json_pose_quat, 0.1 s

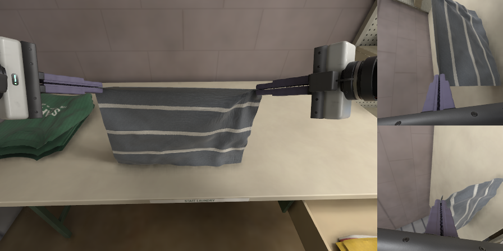R 558 -183 1115, 69 55 -47, -56 -2 -83, 2. L 548 223 1125, 72 -51 -47, -56 -1 -83, 2. Base. Head 0 40. Camera 155 0 1336, 77 0 -64, 0 -100 0
{"right": {"position": [0.558, -0.183, 1.115], "rotation": [0.495, -0.699, 0.497, -0.139], "gripper": 0.002}, "left": {"position": [0.548, 0.223, 1.125], "rotation": [0.154, -0.517, 0.685, -0.489], "gripper": 0.002}, "base": [0.000, 0.000, 0.000], "head": [-0.001, 0.697]}

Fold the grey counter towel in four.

{"right": {"position": [0.572, -0.183, 1.103], "rotation": [0.494, -0.699, 0.498, -0.140], "gripper": 0.000}, "left": {"position": [0.563, 0.224, 1.113], "rotation": [0.153, -0.519, 0.685, -0.488], "gripper": 0.000}, "head": [-0.001, 0.694]}
